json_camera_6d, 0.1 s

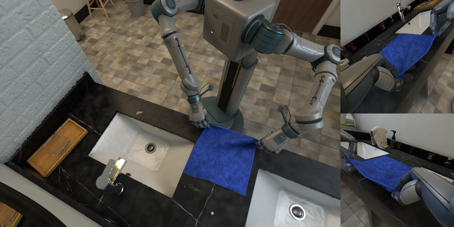R 181 58 893, 51 60 62, -19 78 -60, 0, tips 16 41 123, 22 53 121, 4 47 123, -13 48 119, -27 50 106. L 399 135 822, -8 32 94, 76 -59 26, 0, tips 15 -41 123, 20 -52 120, 4 -47 123, -12 -47 120, -28 -50 106. Camera 1643, -9 -50 -86
{"right": {"position": [0.181, 0.058, 0.893], "rotation": [0.840, -0.183, -0.511, -0.192, 0.780, -0.595], "gripper": 0.000, "thumb": [0.016, 0.041, 0.123], "index": [0.022, 0.053, 0.121], "middle": [0.004, 0.047, 0.123], "ring": [-0.013, 0.048, 0.119], "little": [-0.027, 0.050, 0.106]}, "left": {"position": [0.399, 0.135, 0.822], "rotation": [-0.640, -0.742, 0.197, 0.764, -0.590, 0.262], "gripper": 0.000, "thumb": [0.015, -0.041, 0.123], "index": [0.020, -0.052, 0.120], "middle": [0.004, -0.047, 0.123], "ring": [-0.012, -0.047, 0.120], "little": [-0.028, -0.050, 0.106]}}

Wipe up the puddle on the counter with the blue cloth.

{"right": {"position": [0.183, 0.056, 0.894], "rotation": [0.840, -0.183, -0.510, -0.192, 0.780, -0.595], "gripper": 0.000, "thumb": [0.021, 0.079, 0.098], "index": [0.019, 0.033, 0.110], "middle": [0.006, 0.036, 0.116], "ring": [-0.013, 0.048, 0.119], "little": [-0.027, 0.050, 0.107]}, "left": {"position": [0.403, 0.131, 0.824], "rotation": [-0.640, -0.742, 0.197, 0.764, -0.590, 0.262], "gripper": 0.000, "thumb": [0.021, -0.080, 0.097], "index": [0.020, -0.033, 0.111], "middle": [0.005, -0.036, 0.116], "ring": [-0.012, -0.047, 0.120], "little": [-0.028, -0.049, 0.107]}}
